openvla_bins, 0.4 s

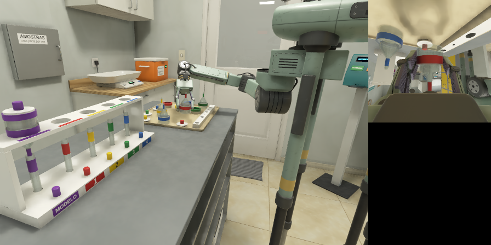R 5 -83 1051, 3 86 -51, 100 2 9, 56. Base. Camera 343, 2 -95 -32

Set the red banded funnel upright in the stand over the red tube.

102 124 74 167 85 132 104 128 128 128
